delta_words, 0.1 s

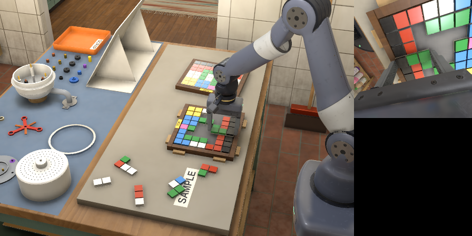R 154 970 1216, 0 100 0, -97 0 25, 78. Base. Camera 1035, 0 61 80, 100 0 0

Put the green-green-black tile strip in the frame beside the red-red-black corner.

R down 6 away 1 close 4 B500500500
